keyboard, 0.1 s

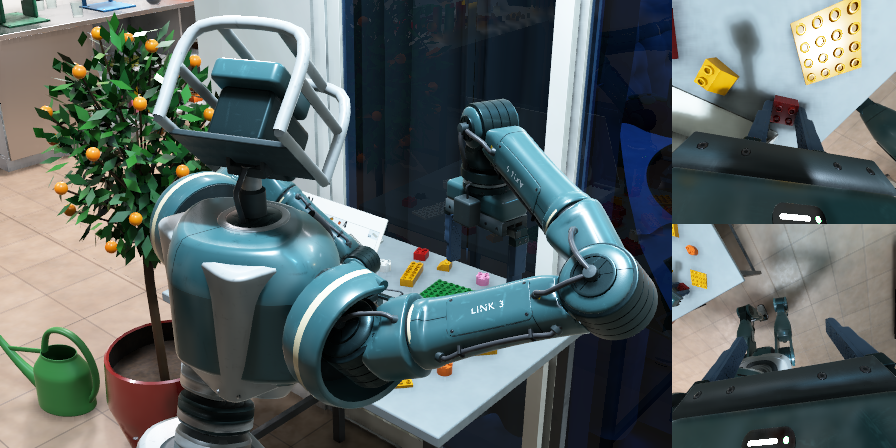R 191 552 1075, 0 100 0, 57 0 -82, 110. L 30 968 1504, 0 100 1, -44 1 -90, 32. Base. Camera 988, -1 41 91, 100 3 0

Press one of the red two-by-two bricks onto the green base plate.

L> x32
